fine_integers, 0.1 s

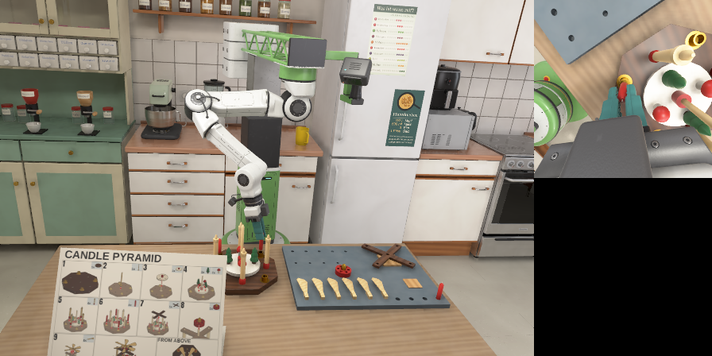R 575 -189 110, 14 21 -97, 84 -54 0, 12. Base. Camera 1811 -602 834, -88 30 -36, 30 95 6
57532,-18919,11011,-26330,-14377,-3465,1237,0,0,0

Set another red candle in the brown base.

57520,-18928,10054,-26293,-14360,-3586,0,17,-7,0
